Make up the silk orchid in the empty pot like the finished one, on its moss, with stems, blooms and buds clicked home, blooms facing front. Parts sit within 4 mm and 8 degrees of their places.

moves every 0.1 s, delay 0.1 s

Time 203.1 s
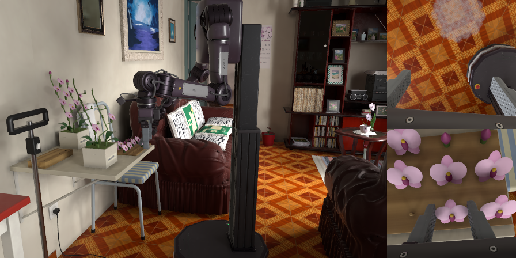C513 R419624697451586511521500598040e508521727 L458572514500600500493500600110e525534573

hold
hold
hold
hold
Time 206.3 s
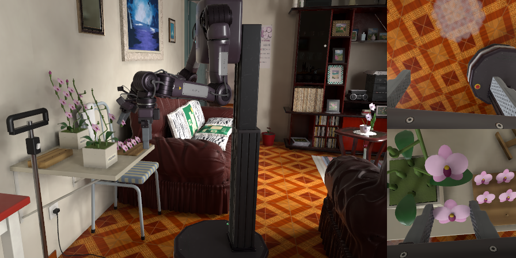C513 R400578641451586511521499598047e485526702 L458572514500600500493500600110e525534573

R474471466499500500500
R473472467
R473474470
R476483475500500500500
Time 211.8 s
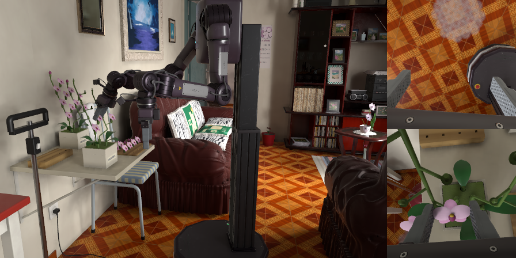C513 R381570619451587511522500598047e470519679 L458572514500600500493500600110e525534573

hold
hold
hold
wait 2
R506491501
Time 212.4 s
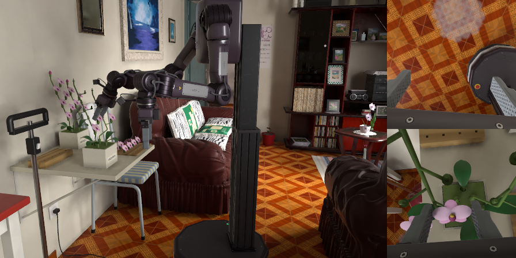C513 R381570619451587511522500598051e470519679 L458572514500600500493500600110e525534573

R511482500500499501500
R514478501
R517479505500500500500
R523487518
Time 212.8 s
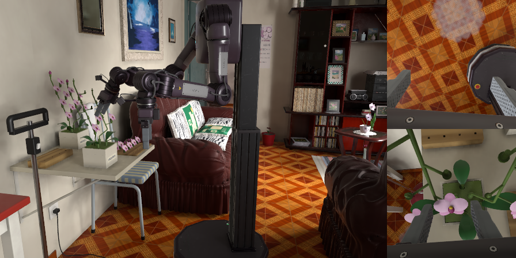C513 R385563619450586511521500598051e472521683 L458572514500600500493500600110e525534573

R528497531
R529507541
R528513545
R527516545
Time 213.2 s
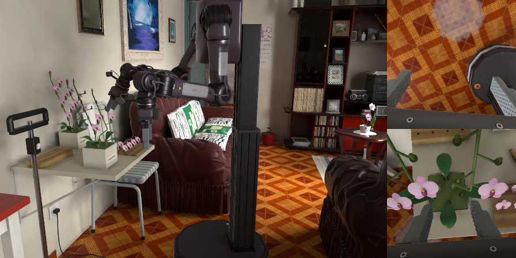C513 R397563633451586511521500598051e483525699 L458572514500600500493500600110e525534573

R525517544
R524519544
R524520544
R523521544500500500500
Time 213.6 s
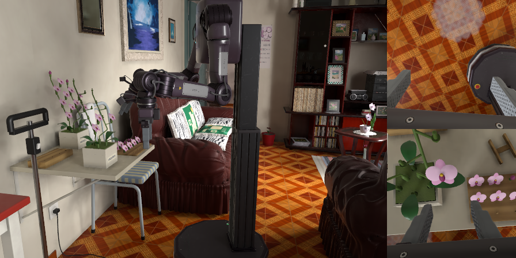C513 R408571653451586511521500598051e499526715 L458572514500600500493500600110e525534573

R522522545
R522522544
R522522543e534489520
R521524544500500500500e531487519
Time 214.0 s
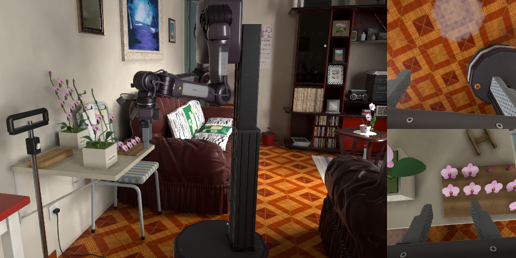C513 R418581672451586510521500598051e516522725 L458572514500600500493500600110e525534573

R520525544e528487517
R519525543e523486515
R518526542e518486514
R517528542e514487512
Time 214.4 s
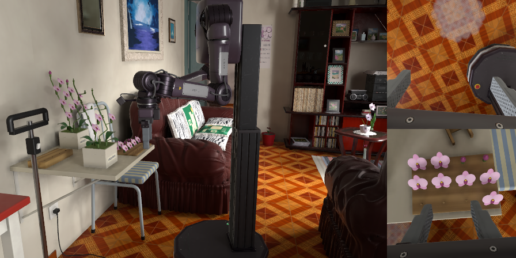C513 R426592691451587510520500598051e527516732 L458571514500600500493500600110e525534573

R514530540e509490509
R508532535
R502533529
R497527517
